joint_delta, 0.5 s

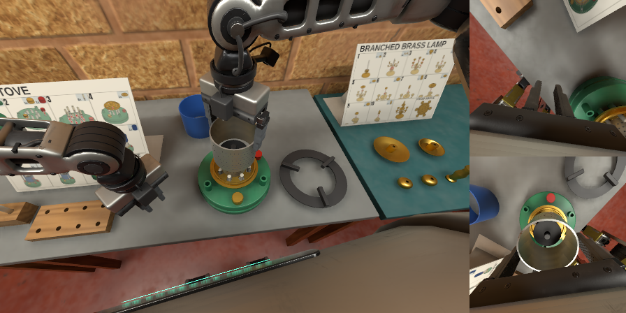R joints 104 31 -99 115 -81 83 131, 364 -79 231, 0 -1 -100, -74 -67 0, 105. L joints 94 41 -115 130 77 -71 127, 305 133 111, 1 0 -100, 59 -80 0, 26. Torso joints 440. Base. Head -14 55. Camera 110 -17 521, 55 -14 -82, -24 -97 0

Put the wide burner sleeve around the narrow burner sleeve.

R454493454501435452511492 L499500499499498501500500 T501 B500500500
